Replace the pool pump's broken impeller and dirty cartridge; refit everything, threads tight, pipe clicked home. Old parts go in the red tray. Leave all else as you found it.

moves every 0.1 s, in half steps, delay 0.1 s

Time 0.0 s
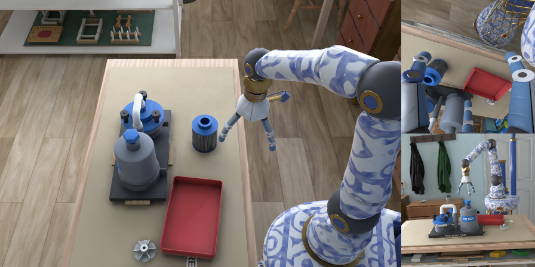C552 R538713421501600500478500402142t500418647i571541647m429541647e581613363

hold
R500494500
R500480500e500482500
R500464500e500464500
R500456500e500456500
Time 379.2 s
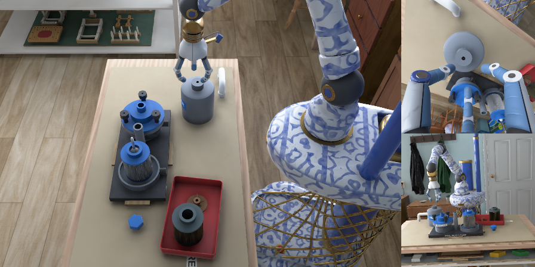C552 R499716485500600499498499400056t500464647i531518647m469518647e571614476

R513504519
hold
hold
R500500500
R500502500
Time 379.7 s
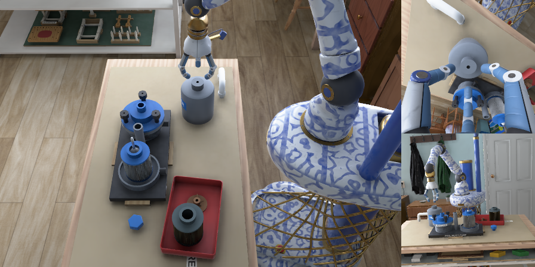C552 R501716487500600500498500400056t500464647i531518647m469518647e572614476

R500514500
R500528500
R499540498
R499546496
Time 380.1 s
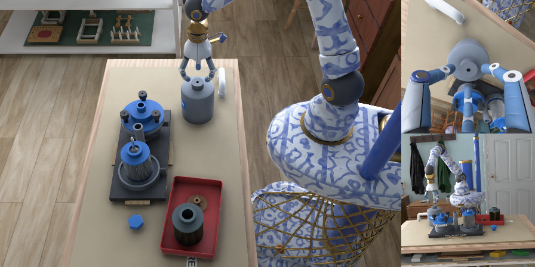C552 R501721487500600500497500400056t500464647i531518647m469518647e570615478

R501542497
R502528499
R500514500
hold
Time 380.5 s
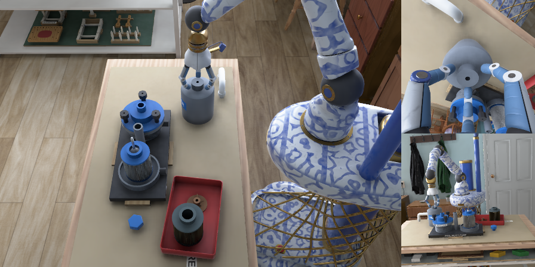C552 R501728487500600500498500400056t500464647i531518647m469518647e567618480

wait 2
Rt500505500i495497500m505497500
R500500500500502500500
Rt500505500i495497500m505497500
Rt500505500i495497500m505497500
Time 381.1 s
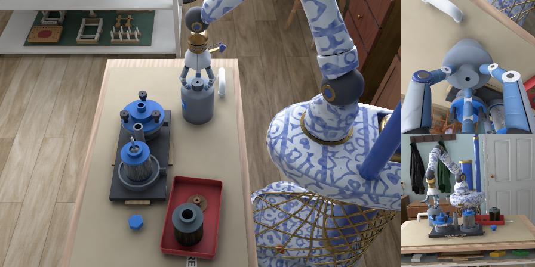C552 R501729487500600500497500400047t500468647i527516647m473516647e567618480

Rt500505500i495497500m505497500
Rt500505500i495497500m505497500
Rt500501500i495497500m502499500
Rt500505498i494496497m506496497
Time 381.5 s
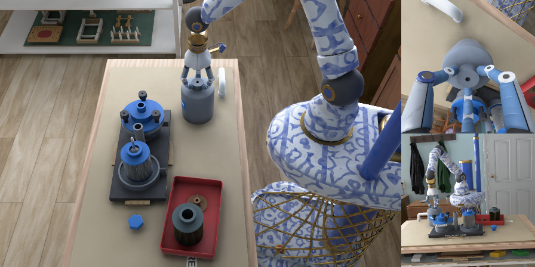C552 R501729487500600500497500400038t500472647i522513648m477514647e567618480

R499500498t500514494i483490491m518490491
R499496498t500522490i474485484m527485484
R500478500t500518493i479488489m522487489
R499456496500498500500t500518493i478488489m523486488
R491436484t500516493i479489489m521487489
